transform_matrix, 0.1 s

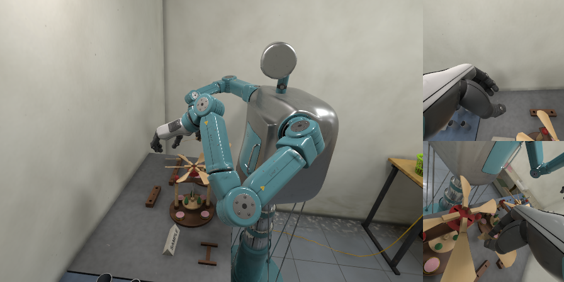R 324 -286 264, 1 -1 -100, -19 98 -1, 0, tips 15 36 124, 17 56 126, 6 45 63. L 460 131 428, 11 -46 -88, -97 -24 0, 31, tips 15 -23 125, 22 -69 125, 4 -70 125. Base. Camera 410 803 784, -13 -89 -44, -99 11 7
right matrix: -0.982 -0.189 0.006 0.324 -0.190 0.982 -0.006 -0.286 -0.005 -0.007 -1.000 0.264; gripper: 0.000; thumb: 0.015 0.036 0.124; index: 0.017 0.056 0.126; middle: 0.006 0.045 0.063
left matrix: 0.215 -0.970 0.112 0.460 -0.856 -0.243 -0.457 0.131 0.471 0.002 -0.882 0.428; gripper: 0.031; thumb: 0.015 -0.023 0.125; index: 0.022 -0.069 0.125; middle: 0.004 -0.070 0.125
base: 0.000 0.000 0.000

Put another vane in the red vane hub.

right matrix: -0.966 -0.258 0.003 0.290 -0.258 0.966 0.003 -0.281 -0.004 0.002 -1.000 0.281; thumb: 0.016 0.046 0.122; index: 0.018 0.045 0.122
left matrix: 0.215 -0.970 0.113 0.460 -0.856 -0.243 -0.456 0.131 0.470 0.002 -0.883 0.428; gripper: 0.032; index: 0.022 -0.070 0.125
